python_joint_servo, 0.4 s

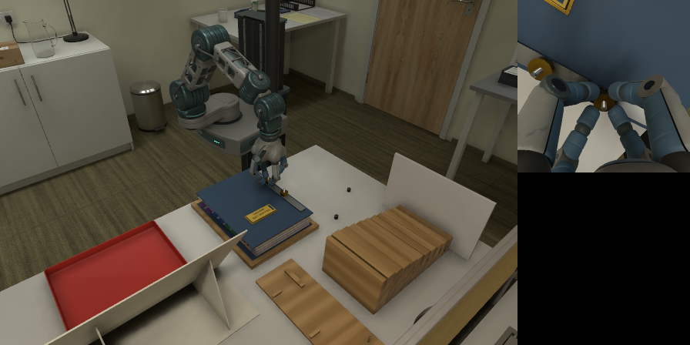R joints -6 -84 28 96 0 56 -160, 222 431 840, 0 0 -100, -34 -94 0, 22, tips 0 -20 157, 21 0 158, 0 21 158, -21 0 157. Torso joints 506. Base. Camera 929 1134 1597, -55 -59 -59, -72 69 -1
arm.servo_j([-0.109, -1.470, 0.495, 1.667, 0.001, 0.984, -2.787])
arm.gripper.move(0.022)
arm.move_thumb(0.000, -0.020, 0.157)
arm.move_index(0.021, 0.000, 0.158)
arm.move_middle(0.000, 0.021, 0.158)
arm.move_ring(-0.021, 0.000, 0.157)
torso.move(0.506)
base.move(0.000, 0.000, 0.000)

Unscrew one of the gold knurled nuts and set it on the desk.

arm.servo_j([-0.130, -1.453, 0.472, 1.701, 0.007, 0.963, -1.881])
arm.gripper.move(0.036)
arm.move_thumb(0.000, -0.027, 0.157)
arm.move_index(0.027, 0.000, 0.158)
arm.move_middle(0.000, 0.027, 0.157)
arm.move_ring(-0.028, 0.000, 0.157)
